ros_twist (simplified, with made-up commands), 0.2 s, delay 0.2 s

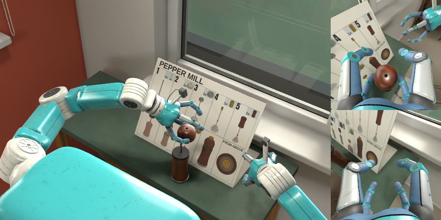R 488 -182 162, 63 43 -64, 3 -84 -54, 66, tips 0 -40 123, 40 0 123, 0 39 123, -39 0 123. L 468 28 236, 45 -66 -61, -35 -75 56, 76, tips 0 45 123, 44 0 123, 0 -45 123, -46 0 123. Camera -353 -406 1121, 63 41 -66, 54 -84 0

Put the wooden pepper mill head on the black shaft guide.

right_twist: {linear: {x: 0.000, y: 0.000, z: 0.000}, angular: {x: 0.00, y: 0.00, z: 0.00}}
right_gripper: {position: 0.066}
right_thumb: {thumb_x: 0.000, thumb_y: 0.000, thumb_z: 0.000}
right_index: {index_x: 0.000, index_y: 0.000, index_z: 0.000}
right_middle: {middle_x: 0.000, middle_y: 0.000, middle_z: 0.000}
right_ring: {ring_x: 0.000, ring_y: 0.000, ring_z: 0.000}
left_twist: {linear: {x: -0.014, y: 0.019, z: -0.001}, angular: {x: 0.00, y: 0.00, z: 0.00}}
left_gripper: {position: 0.062}
left_thumb: {thumb_x: 0.000, thumb_y: 0.000, thumb_z: 0.000}
left_index: {index_x: 0.000, index_y: 0.000, index_z: 0.000}
left_middle: {middle_x: 0.000, middle_y: 0.000, middle_z: 0.000}
left_ring: {ring_x: 0.005, ring_y: 0.000, ring_z: 0.000}
